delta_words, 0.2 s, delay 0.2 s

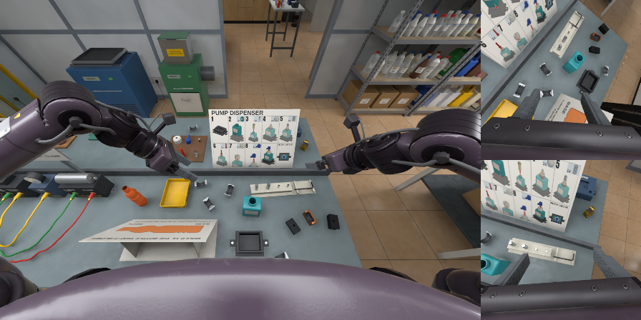R 278 421 316, -9 83 55, 93 -13 34, 110. L -157 415 271, 52 85 5, 46 -24 -86, 70. Base. Head 0 53. Camera 715, 0 80 60, 100 0 0

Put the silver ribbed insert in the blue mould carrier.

R left 10 down 94 near 4 tipnear 11 cw 1 tipright 6 L left 17 down 69 away 36 tipnear 5 ccw 27 tipleft 11 E500500
